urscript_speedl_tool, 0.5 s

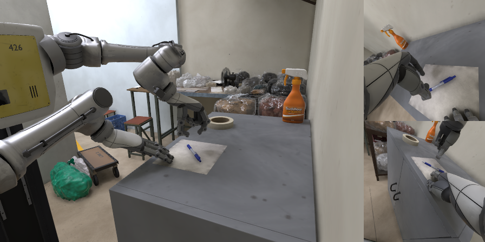R -162 335 617, -1 98 18, 97 -3 22, 39, tips 30 104 101, 29 155 104, 4 164 112, -19 156 106. L 23 264 679, 6 100 -1, -96 5 -29, 14, tips 16 -30 122, 18 -72 124, 7 -47 80, -11 -44 71. Camera 1224, -2 30 95, 100 5 0

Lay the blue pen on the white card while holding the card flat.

speedl(in_tool([0.014, 0.001, -0.092, -0.06, 0.00, -0.01]), a=5) # right
rq_move(158) # right
set_thumb([0.000, 0.000, 0.000]) # right
set_index([0.000, 0.000, 0.000]) # right
set_middle([0.002, 0.012, -0.013]) # right
set_ring([0.000, 0.005, -0.006]) # right
speedl(in_tool([-0.018, -0.064, -0.111, 0.42, 0.35, 0.00]), a=5) # left
rq_move(220) # left
set_thumb([0.000, 0.000, 0.000]) # left
set_index([0.000, 0.000, 0.000]) # left
set_middle([0.000, 0.000, 0.000]) # left
set_ring([0.000, 0.000, 0.000]) # left
